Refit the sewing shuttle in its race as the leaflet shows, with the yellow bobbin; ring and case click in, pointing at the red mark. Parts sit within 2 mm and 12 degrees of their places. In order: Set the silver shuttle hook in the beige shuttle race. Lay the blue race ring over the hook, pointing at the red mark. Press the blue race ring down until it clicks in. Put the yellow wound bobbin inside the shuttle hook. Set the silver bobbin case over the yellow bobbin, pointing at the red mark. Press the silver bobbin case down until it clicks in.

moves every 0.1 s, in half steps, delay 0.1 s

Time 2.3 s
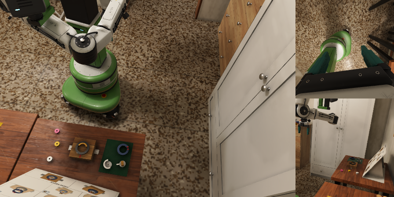C559 R463706480500600500485500401094e446655400

hold
B500501500
B499504500
B497507500
B496511500
B496514500
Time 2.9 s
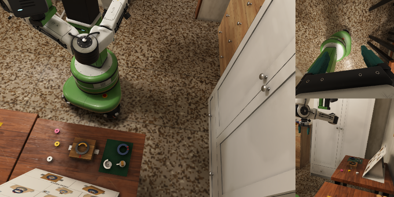C559 R467706480500600500485500401094e450655400

B495517500
B493521500
B492525500
B491528500
B490530500
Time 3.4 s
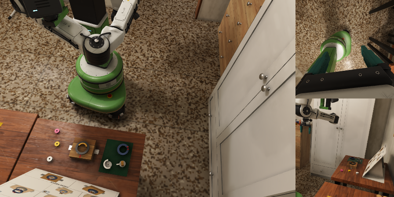C559 R481706480500600500485500401094e463655399

B489533500
B489535500
B488537500
B487539500
B487541500
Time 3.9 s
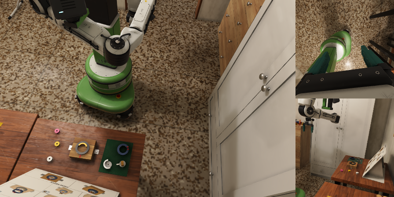C559 R500706480500600500485500401094e484655399

B487543500
B486543500
B485544500
B486545500
B486544500
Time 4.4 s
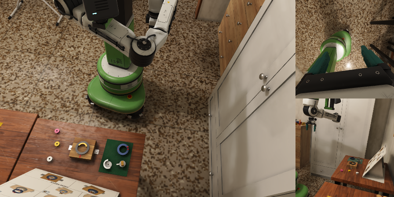C559 R525706479500600500485500401094e509655398

B486544500
B486544500
B486543500
B486541500
B487540500
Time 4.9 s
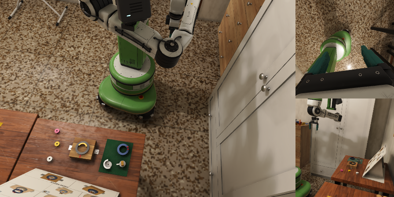C559 R553706479500600500485500401094e534655398

B488539500
B488537500
B489534500
B490532500
B490529500
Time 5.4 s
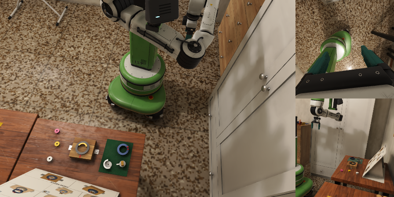C559 R571706478500600500485500401094e555655397

B491526500
B493524500
B494520500
B494516500
B495513500
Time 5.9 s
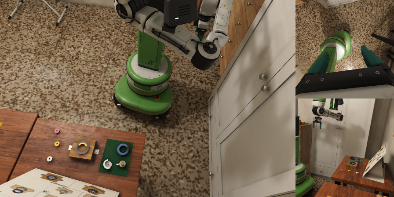C559 R584706478500600500485500401094e568655397

B497510500
B499506500
hold
hold
hold
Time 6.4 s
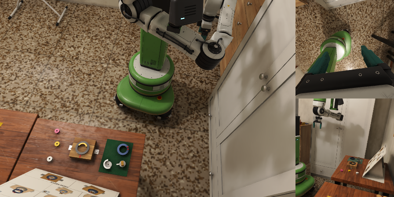C559 R587706478500600500485500401094e571655397

hold
R498500502502498500500
R496504504504498502500
R494506506508496504500e492504490
R490508510510494504500
R488510512514490505500e488506488
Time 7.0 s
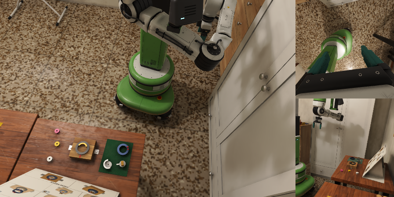C559 R586707479498600505488505401094e569656396

R483512515518490507500e485510483
R483510517522488507500e481512479
R481510521524488507500e479514477
R481510523528488505500e475514475
R479506527532488505500e471518473
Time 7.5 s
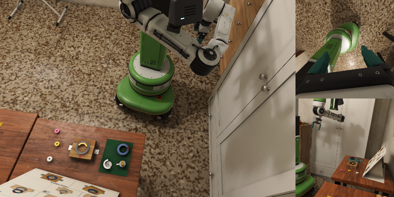C559 R581711485490596527499527404094e565659390

R479502529536488503500e467522473
R483496533540488502500e463524470
R487492533542490500500e461524470
R493486534544494496500e455526466
R499480534548498492500e451528468
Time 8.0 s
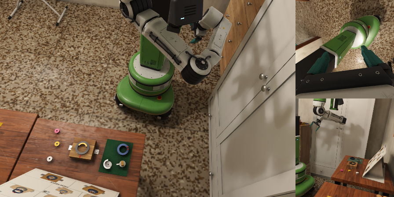C559 R577709492487582556506557418094e555665383

R505472530549502488500e447530468
R515466527549508484500e445530470
R525462519549512480500e441532472
R538458510547518478500e437532471
R548456496545526474500e435532477
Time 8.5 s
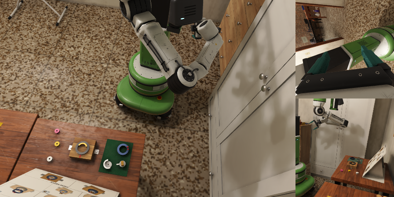C559 R582700498503551586513585449094e541672375

R559456482541532472500e431534479
R567460467537540469500e429536483
R574466449529546469500e429536485
R577476431523554471500e428536489
R578484413515558473500e426534493
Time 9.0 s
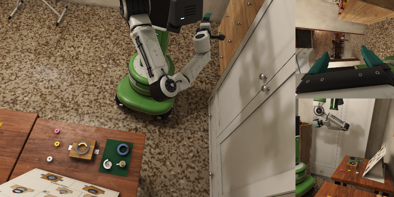C559 R602690485551515584523592469094e523681371

R574498395507564476500e426534499
R567512377499568482500e426534503
R554530364492568488500e426534505
R538546355484570495500e430532509
R520560351478570503500e431532513
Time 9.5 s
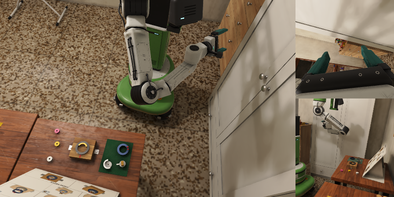C559 R616696454589509544514588454094e503690372

R500574350473566513500e433530517
R480584351471564521500e435530521
R458594360469560529500e439530526
R437600371466554539500e443528528
R421604383468548547500e445528530
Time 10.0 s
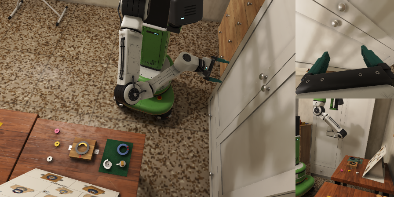C559 R607721413591537481460566436094e486697377

R404604398470544553500e449528532
R390600409474538557500e451526534
R375596415478536561500e451520534
R358592404481538565500e445514532
R345580380488544562500e437502525
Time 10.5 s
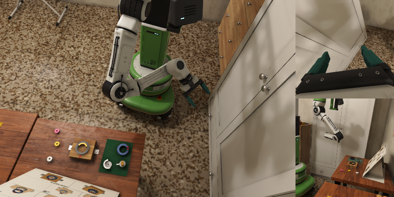C559 R578745391554566447419523446094e471702386

R342560350494554546500e431486517
R341538329497560530500
R337518325495564516500
R332502337494564510500e430460507
R330490355494562506500e436458507
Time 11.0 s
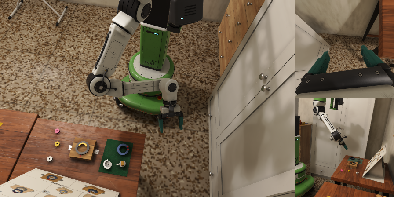C559 R535754349502572430400498495094e452695389

R331484375494558504500e439460512
R334478395492554502500e443462518
R343476416492550502500e449466518
R355474434492544500500e455468518
R368474449492538500500e459472518
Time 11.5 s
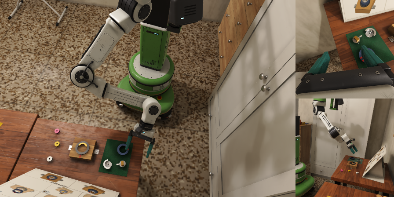C559 R493750323468568434409497541094e437686394

R381474461494534500500e465474517
R399478472494530500500e473480515
R417480481496524502500e477482513
R436484487496518500500e484488511
R456488492498512500500e488492508
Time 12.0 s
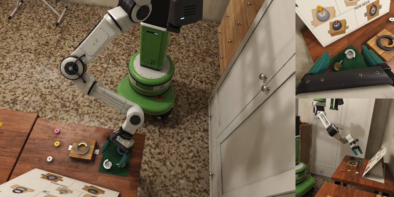C559 R467744316452565441422500563094e430680398

R476494497498506500500e494494504
Re498496500
R498498500
hold
hold
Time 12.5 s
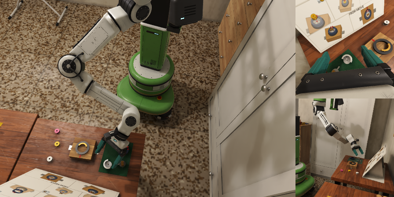C559 R464743316451564441423500564094e429679398

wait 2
R500514498
R500528496500500500460
R500546494500500502460
R498558494500500502460
R500556496
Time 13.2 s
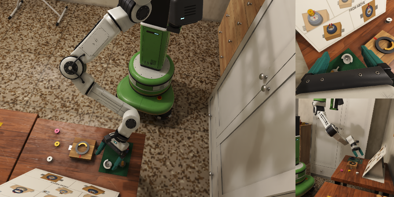C559 R464752314450564441424500564092e432683398

R500544498500500500460
R500528500500500500460
R498514500500500500460
R500506500500500498460
R500502500500500498467
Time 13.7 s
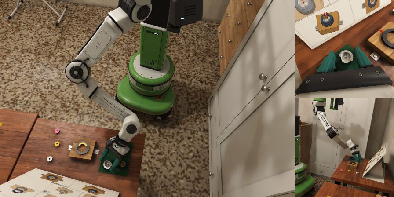C559 R464759314450564442424500565051e434687398

hold
R500498500500500500463
hold
hold
hold
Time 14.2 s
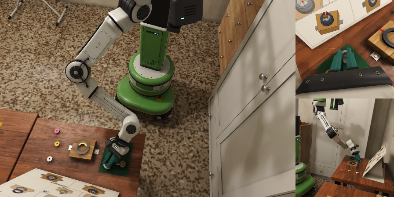C559 R464760314451564442424500565005e434687398

hold
hold
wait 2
R500490502
R496480504500496500500
R486470505500488500500
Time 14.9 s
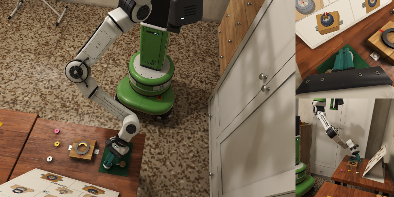C559 R464758314451565441423500564004e433686398

R476464511500476500500
R463466521500464500500e432448555
R453468528500452500500e422452587
R445474532500444500500e423458611
R443476534500442500500e431454617
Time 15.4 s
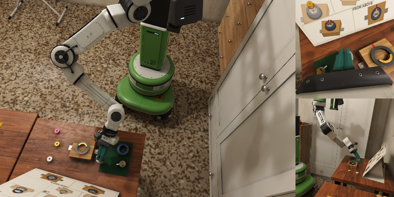C559 R454750320474564428406500534004e416674416

R443478534500440500500e444444606
R443478534500440500500e456442594
R443480536500440500500
R447484536500444500500
R455494528500454500500
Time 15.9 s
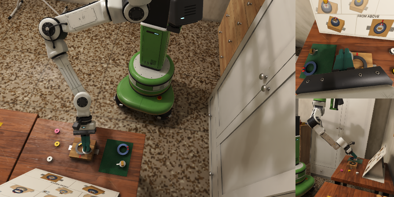C559 R439744329513564425402499482004e406662439

R465506521500466498500
R479516513500480498500
R492520506500492500500
R498518502
R498512500
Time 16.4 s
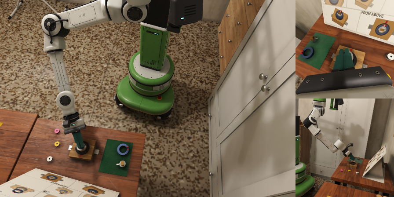C559 R434748332526564428406500466004e407667445

R500506500
hold
hold
hold
R498502500500498500500
R498504500
